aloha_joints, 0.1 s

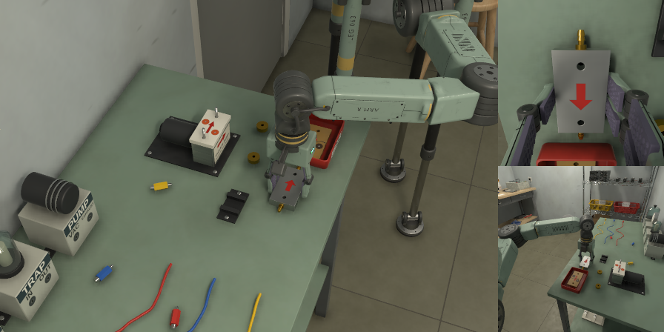R joints -11 100 82 98 79 96 -66, 624 -322 20, 0 0 -100, -38 -92 0, 53. Torso joints 588. Base. Camera 1483 -398 1057, -66 0 -75, 1 100 -2
[-0.193, 1.740, 1.438, 1.718, 1.385, 1.679, -1.152, 0.44, 0.588, 0.000, 0.000, 0.000]

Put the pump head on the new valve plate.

[-0.191, 1.748, 1.429, 1.714, 1.376, 1.687, -1.153, 0.38, 0.588, 0.000, 0.000, 0.000]
